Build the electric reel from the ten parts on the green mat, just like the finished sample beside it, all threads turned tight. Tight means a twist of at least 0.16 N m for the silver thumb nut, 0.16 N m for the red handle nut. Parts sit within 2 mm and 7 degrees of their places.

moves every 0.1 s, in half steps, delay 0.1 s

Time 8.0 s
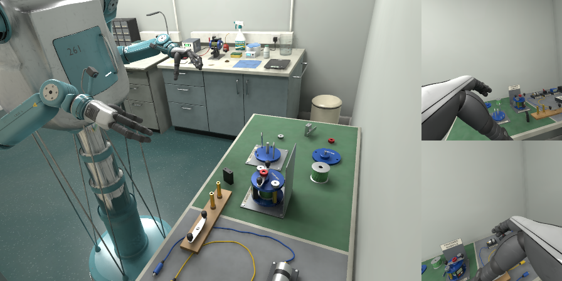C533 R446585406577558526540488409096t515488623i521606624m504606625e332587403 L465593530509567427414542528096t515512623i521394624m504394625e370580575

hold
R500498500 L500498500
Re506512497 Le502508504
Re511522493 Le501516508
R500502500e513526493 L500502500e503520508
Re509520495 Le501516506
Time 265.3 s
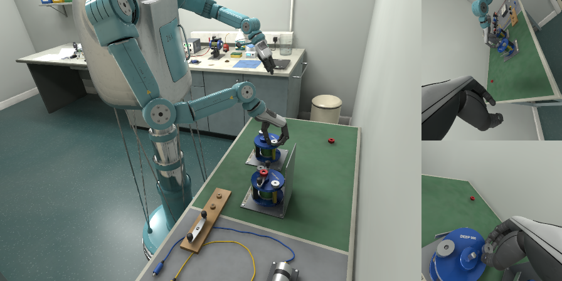C533 R542641462500600500598500482016t515530624i524562625m506560624e450593440 L557613570533594508476500597011t516472624i516435625m506457574e488547637

R500500500500394502500t500499500i500502500m500502500
R500500500502392502500t500499500i500502500m500502500
R500500500502394502500t500498500i500503500m500503500
R500500498500398500500i500502500m500503500
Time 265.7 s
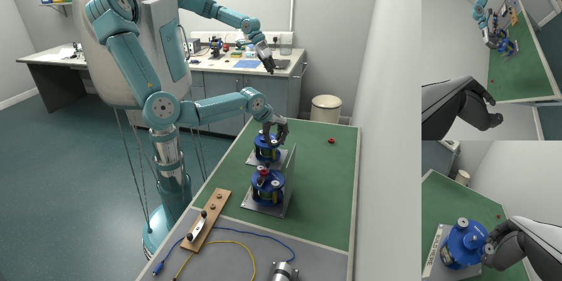C533 R542641462500600499585501553021t515528624i524565625m506563625e456583423 L557613570533594508476500597011t516472624i516435625m506457574e488547637

R502498496500398500500
R502496500502398500500t500499500i500501500m500502500
R502496502504426500500
R500498502502466500500
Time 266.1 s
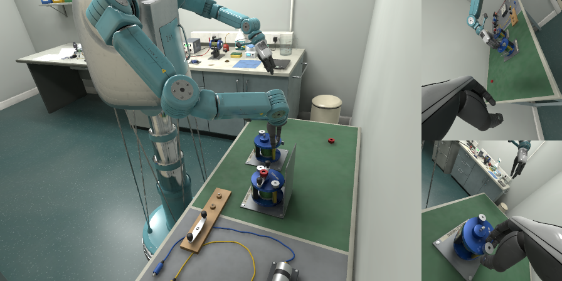C533 R542641462500600500529500596025t515527624i524567625m506566625e470574423 L557613570533594508476500597011t516472624i516435625m506457574e488547637

Rm500501500
Rt500499500
Rt500501500m500500501
R502500500t500505500i500496500m500496500
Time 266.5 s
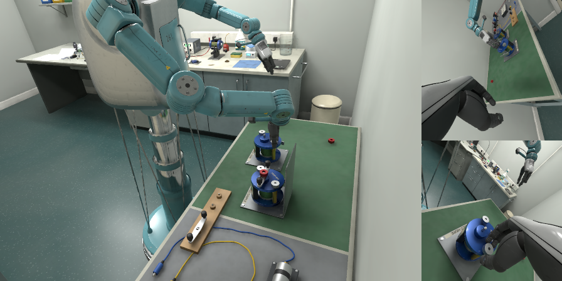C533 R542641462500600500521500598026t515526624i524567625m506567625e474572425 L557613570533594508476500597011t516472624i516435625m506457574e488547637

R502500500500502500500m500496500
Rt500504500i500496500m500495500
R498502500500504500500t501500500i499500500m500501500
R500502500500510500500t501506498i499497499m500498499
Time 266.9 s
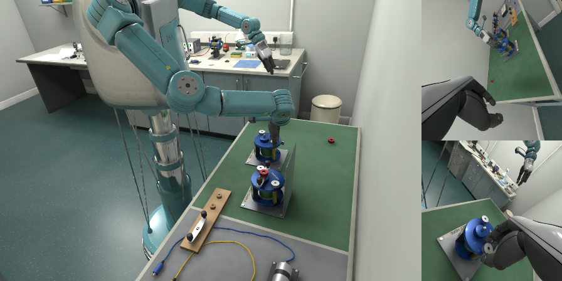C533 R542640462500600500522500598019t515530624i524564625m506563625e474572425 L557613570533594508476500597011t516472624i516435625m506457574e488547637

R500502500500516500500t501513496i499494498m500496498
R500502500500542500500t501515496i499493498m500494498
R500502500500574500500t501510498i500495499m500497499
R500500500500592500500t502511497i499494499m500496499
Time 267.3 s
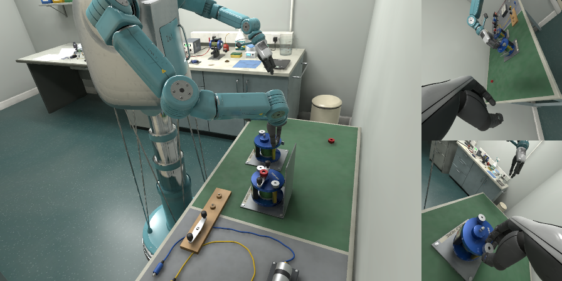C533 R542641462500600499544501590016t514532624i524564625m506562624e470574423 L557613570533594508476500597011t516472624i516435625m506457574e488547637

R500500500500596500500t502512496i499493498m500495498e439534491
R500502502500596498500t502515495i498492497m499494497
R502502502500600498500
R502500500500604498500t503515495i499493498m500495498
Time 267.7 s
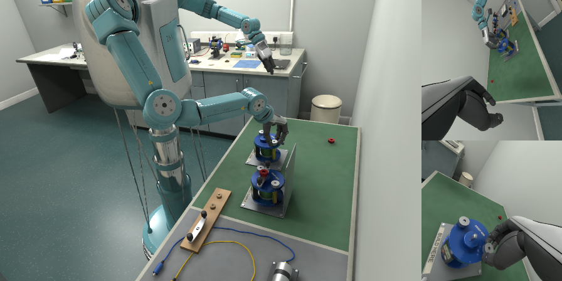C533 R542641462500600499591501541015t514532624i524563625m506562624e457581421 L557613570533594508476500597011t516472624i516435625m506457574e488547637

R502500500500606498500
R502500498500588498500
R502500500500548500500
hold
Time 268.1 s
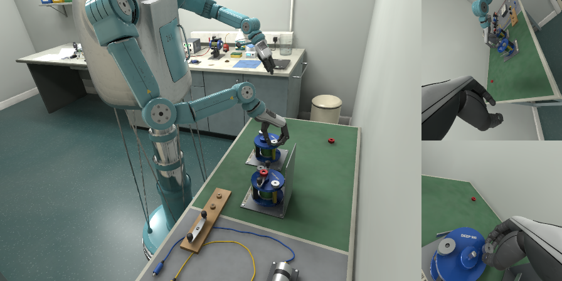C533 R542641462500600501597500476015t514532624i524563625m507562624e451591436 L557613570533594508476500597011t516472624i516435625m506457574e488547637

R504500498498502500500
hold
hold
R500500500
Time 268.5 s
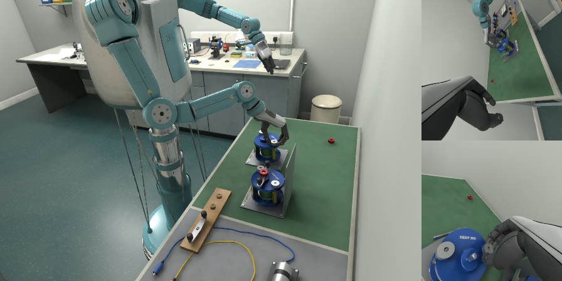C533 R542641462501600500596499473015t514531624i524562625m507561624e451592439 L557613570533594508476500597011t516472624i516435625m506457574e488547637

hold
hold
hold
R500500500t504515495
hold
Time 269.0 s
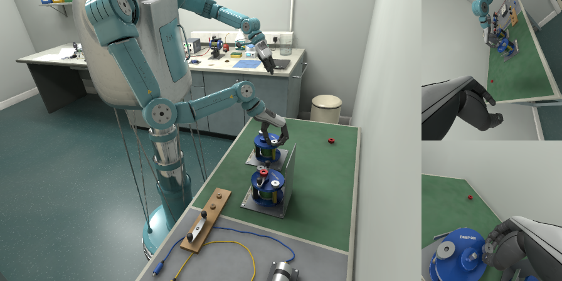C533 R542641462501600500596499473015t514532624i524563625m507562624e451592439 L557613570533594508476500597011t516472624i516435625m506457574e488547637

hold
hold
R502500500500496500500t503511497i499494498m499496499
R504498500500486500500t501504499i499498499m500499499
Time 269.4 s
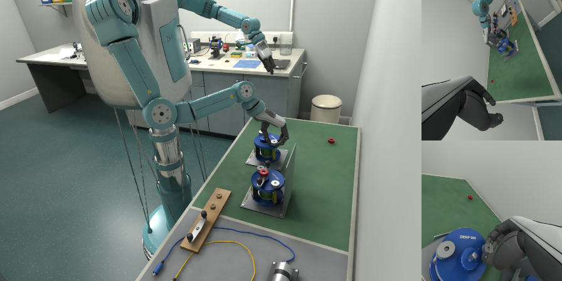C533 R542641462501600500596499474015t515532624i524563625m507562624e451592439 L557613570533594508476500597011t516472624i516435625m506457574e488547637

R504498500500450500500t500499500i500501500m500501500
R504500500500414500500t500499500i500502500
R502500500500396502500t500499500i500502500m500502500
R500500498500394502500t499499500i500503500m500503500
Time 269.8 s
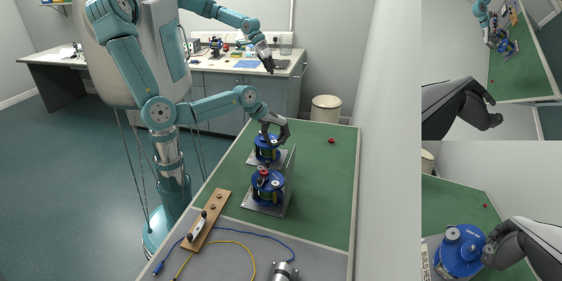C533 R542641463500600499599500517020t515529624i524564625m506563624e452588429 L557613570533594508476500597011t516472624i516435625m506457574e488547637

R500500498502400500500i500502500
R500500498502404500500t499499499
R500498498502404502500
R502498498502402502500t500499500m500501500
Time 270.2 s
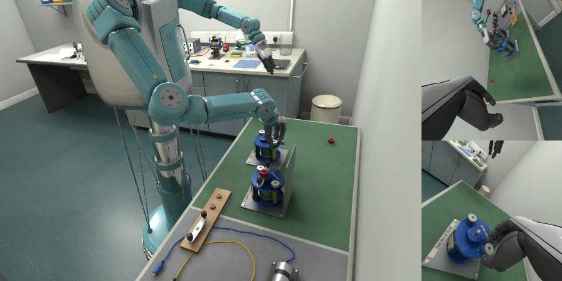C533 R542641462500600499562501578023t515528624i524567625m506566624e462577418 L557613570533594508476500597011t516472624i516435625m506457574e488547637

R502498502502420500500t501498501i500501501m500502501
R500498502502456498500
hold
hold
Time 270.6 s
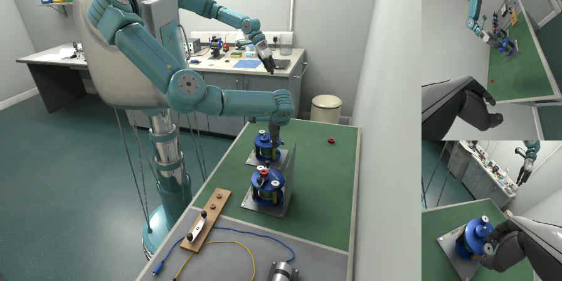C533 R542641462500600500521500598026t515526624i524568626m506567625e474572425 L558613570533594508476500597011t516472624i516435625m506457574e488547637

hold
Rt500505500i500493499m500495500
R500500502498502500500
R500500500500504500500t500505500m500495500
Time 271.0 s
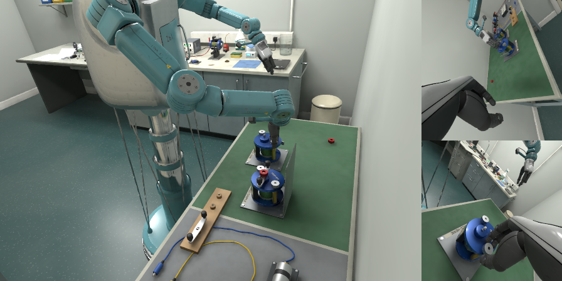C533 R542641462500600500521500598021t515528624i524564625m506565625e474572425 L557613570533594508476500597011t516472624i516435625m506457574e488547637

R500502498500506500500t500501500i499500500m500500499
R500502498500510500500t500506498i499497499m500498499
R500502500500520500500t501511496i499494498m500496498
R500502500500552500500t501514496i499492498m500493498
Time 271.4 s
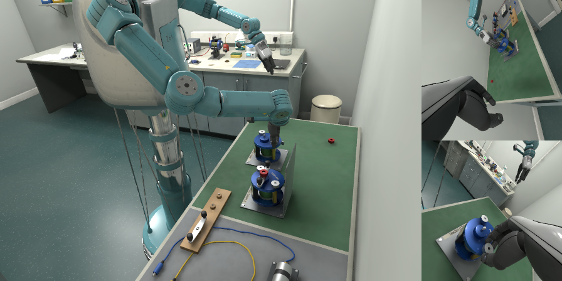C533 R542641462500600500527500596017t515531624i524563625m506563625e473572424 L557613570533594508476500597011t516472624i516435625m506457574e488547637

R500502500500582500500t502511497i499494498m500495498e437528469
R500500502500594500500i498493498e426546492
R500500500500596500500t502513496i498492498m499495498
R500500500500598498500t503515496m499494498e440554535
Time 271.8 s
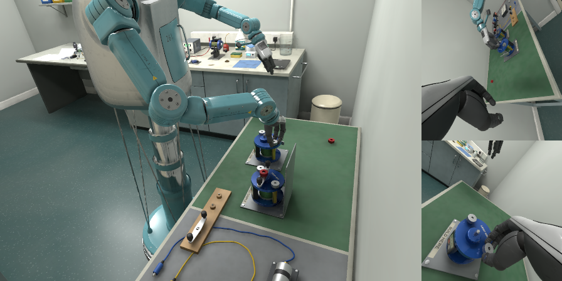C533 R542641462500600499575501566016t515531624i524562625m507562624e462578420 L557613570533594508476500597011t516472624i516435625m506457574e488547637

R502500500500602498500
R502500500500606498500t503515495
R502502500500604500500
R502500500500576500500
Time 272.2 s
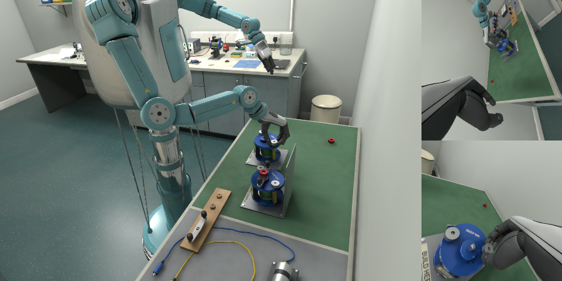C533 R542641462500600500600500498015t515531624i524562625m506561624e451589431 L557613570533594508476500597011t516472624i516435625m506457574e488547637

R502500498498534500500
R502500498498508500500
hold
Rt502514496m500497499
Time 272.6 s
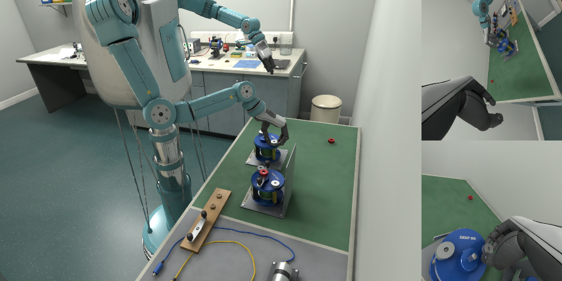C533 R542641462500600500596500474015t515531624i524562625m506560624e450593441 L557613570533594508476500597011t516472624i516435625m506457574e488547637

R502500500500496500500t501506498i499497499m500498499
R502500500500492500500t500499500i500501500m500501500
R502500500500462502500t500499500
R502500500500422502500t500499500i500502500m500502500
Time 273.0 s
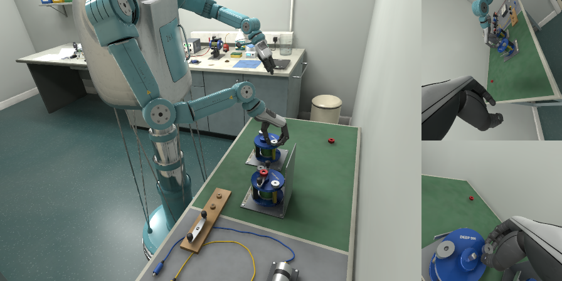C533 R542641463501600500598499479018t515529624i524563625m506561624e450593440 L557613570533594508476500597011t516472624i516435625m506457574e488547637

R500500500500398500500t500499500i500502500m500502500
R500500500500392500500t500498500i500503500m500503500
R500500498500394502500t500497500
R500500498502398502500t500498500i500503500m500503500
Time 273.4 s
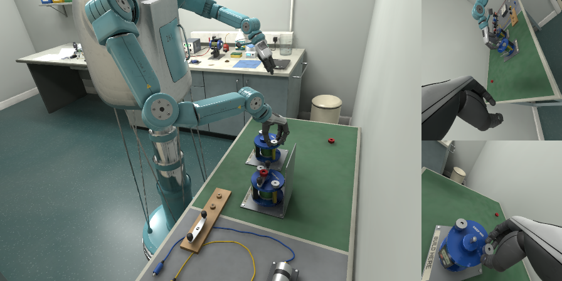C533 R542641463500600499587500549022t515527624i524565625m506564625e455584424 L557613570533594508476500597011t516472624i516435625m506457574e488547637

R500500498502398502500
R500498498502398500500m501502501
R502496502502416500500
R502496504502454500500
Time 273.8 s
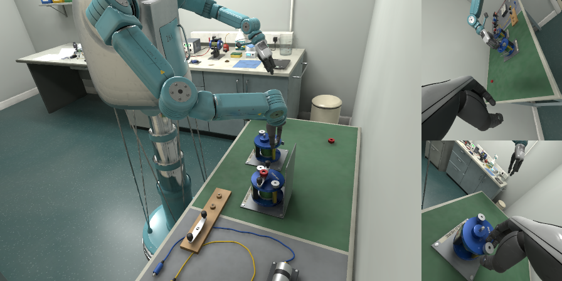C533 R542641462500600499533501594026t515526624i524568625m506567625e469575422 L557613570533594508476500597011t516472624i516435625m506457574e488547637

Rm500501500
R498500498
hold
hold
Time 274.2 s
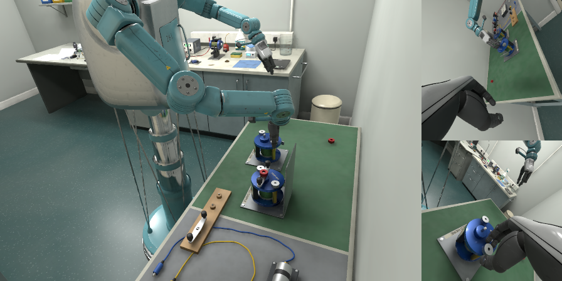C533 R542640462500600500521500598027t515526624i524568625m506568625e474573426 L557613570533594508476500597011t516472624i516435625m506457574e488547637

Rt500502500i500498500m500498500
R500502500t500504500i500495500m500495500
R500502500500504500500t500504500m500495500
R500502500500506500500t500504500i500495500m500495500
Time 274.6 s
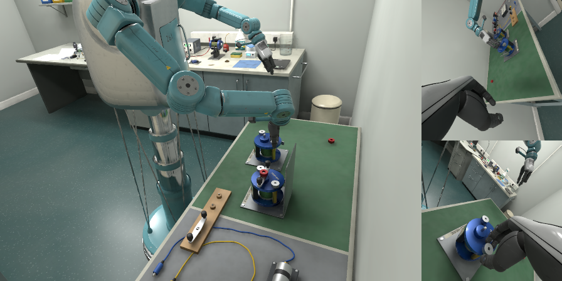C533 R542641462500600500522500598022t515528624i524565625m506565625e474573426 L557613570533594508476500597011t516472624i516435625m506457574e488547637

R500502498500510500500t500503500i500496500
R500502498500520500500i499498499m500498499
R500502498500552500500t501508498i499496498m500496498
R498502500500582500500t501514495i498493497m499493496
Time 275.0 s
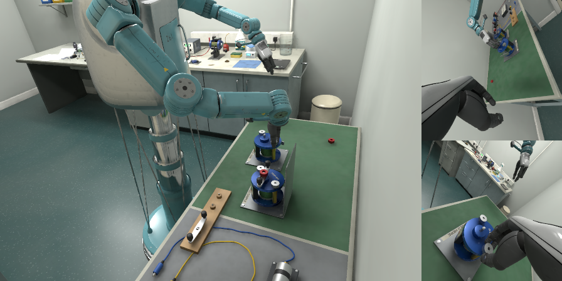C533 R542641462500600500534500594018t515530624i524563625m506562625e472574424 L557613570533594508476500597011t516472624i516435625m506457574e488547637

R498500500500594498500t502515495i499492498
R500500500500596498500t502515495i498490497m500493497
R500500502502598500500t502514496e446548528
R502500502502602500500m500493498
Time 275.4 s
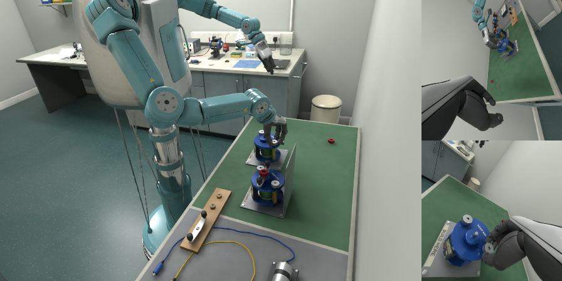C533 R542641462500600499586500552015t515532624i524563625m506561624e459579419 L557613570533594508476500597011t516472624i516435625m506457574e488547637

R502500500500604498500
R502500500498604498500
R502500500498576500500
R502498500500536500500
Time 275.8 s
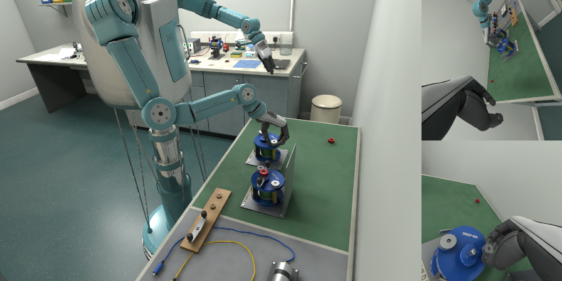C533 R542641462500600500598500482015t514531624i523562625m506560625e451591434 L557613570533594508476500597011t516472624i516435625m506457574e488547637

hold
Rt503516495i499492498m500495498
R502500500t503515495i499493498
R502500500498496500500t501507498i499497499m500498499
